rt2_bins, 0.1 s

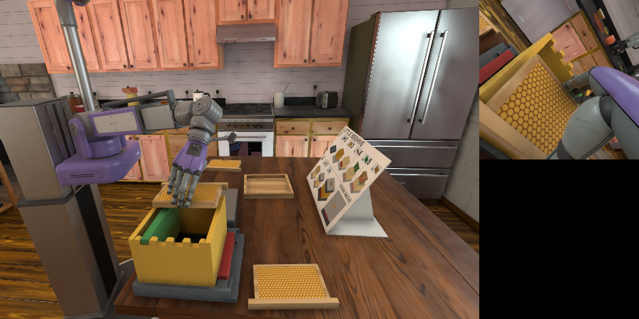R 466 -458 178, -26 4 -97, -18 -98 1, 93, tips 14 -13 121, 22 108 117, 4 106 122, -12 106 120, -28 98 100. Base. Camera 549 -1034 494, 8 93 -37, 99 -10 -3

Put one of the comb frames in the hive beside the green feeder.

0 128 128 128 128 128 127 8 128 128 128 128 128 128 128 128 128 128 128 128 128 128 128 128 128 128
